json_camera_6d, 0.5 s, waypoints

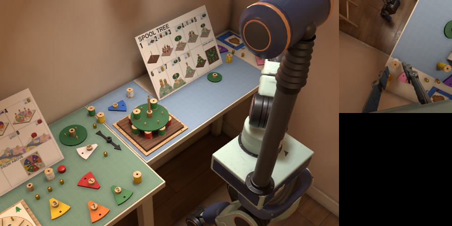R 483 -264 1741, 0 72 70, -99 -8 7, 46. Base. Camera 1125, 0 -71 -70
{"arm": {"position": [0.483, -0.264, 1.741], "rotation": [-0.106, 0.692, -0.714, -0.994, -0.077, 0.073], "gripper": 0.046}, "base": [0.000, 0.000, 0.000]}

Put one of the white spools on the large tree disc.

{"arm": {"position": [0.484, -0.229, 1.776], "rotation": [-0.106, 0.692, -0.714, -0.994, -0.077, 0.073], "gripper": 0.046}, "base": [0.000, 0.000, 0.000]}
